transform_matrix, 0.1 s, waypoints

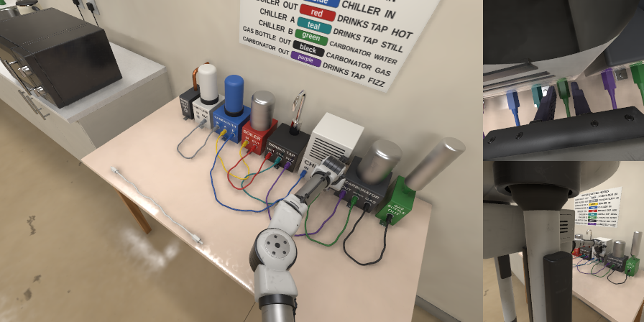R 986 193 57, 44 -1 -90, -1 -100 1, 28. Base. Camera 336 184 829, 55 35 -76, 57 -82 3
matrix: 0.900 -0.008 0.436 0.986 -0.005 -1.000 -0.009 0.193 0.436 0.005 -0.900 0.057; gripper: 0.028
base: 0.000 0.000 0.000

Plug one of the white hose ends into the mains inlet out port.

matrix: 0.899 -0.007 0.437 0.981 -0.004 -1.000 -0.007 0.194 0.437 0.005 -0.899 0.072
base: 0.000 -0.001 0.000
